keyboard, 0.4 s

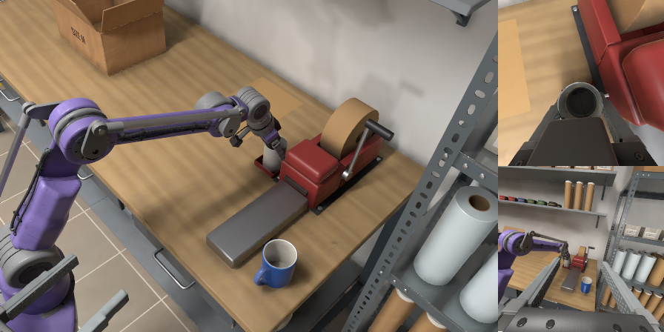R -167 518 271, 56 7 82, 83 -5 -56, 80. L 130 900 895, 35 91 23, 56 0 -83, 62. Camera 954, 4 73 68, 100 -6 0

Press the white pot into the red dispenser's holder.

L> x6
